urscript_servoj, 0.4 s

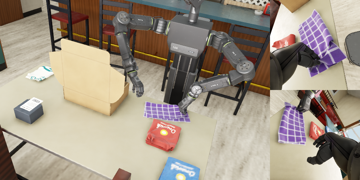R joints 111 45 -147 105 -37 9 113, 499 -174 133, 14 0 -99, 34 94 5, 44, tips 13 11 104, 18 68 106, 3 67 105, -11 68 102, -23 70 92. L joints 81 44 -122 113 57 -42 27, 395 135 36, -18 27 -95, -52 79 32, 0, tips 13 -32 106, 20 -41 105, 4 -39 106, -11 -39 102, -24 -40 92. Torso joints 788. Base. Camera 1671 240 1031, -77 -28 -58, -40 91 9
servoj([1.9306, 0.7819, -2.5648, 1.8349, -0.6431, 0.1570, 1.9741]) # right
rq_move(116) # right
set_thumb([0.013, 0.011, 0.104]) # right
set_index([0.018, 0.068, 0.106]) # right
set_middle([0.003, 0.067, 0.105]) # right
set_ring([-0.011, 0.068, 0.102]) # right
set_little([-0.023, 0.070, 0.092]) # right
servoj([1.4167, 0.7596, -2.1225, 1.9641, 0.9961, -0.7299, 0.4714]) # left
rq_move(255) # left
set_thumb([0.013, -0.032, 0.106]) # left
set_index([0.020, -0.041, 0.105]) # left
set_middle([0.004, -0.039, 0.106]) # left
set_ring([-0.011, -0.039, 0.102]) # left
set_little([-0.024, -0.040, 0.092]) # left
set_torso([0.788])
set_base([0.000, 0.000, 0.0000])

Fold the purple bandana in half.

servoj([1.9312, 0.7831, -2.5645, 1.8357, -0.6431, 0.1577, 1.9738]) # right
set_thumb([0.013, 0.010, 0.105]) # right
set_middle([0.003, 0.068, 0.105]) # right
servoj([1.4714, 0.5574, -2.1452, 1.8188, 1.2800, -0.9621, 0.3893]) # left
rq_move(253) # left
set_thumb([0.015, -0.055, 0.096]) # left
set_index([0.016, -0.029, 0.099]) # left
set_middle([0.004, -0.034, 0.103]) # left
set_little([-0.024, -0.041, 0.092]) # left
set_base([0.000, 0.000, -0.0001])
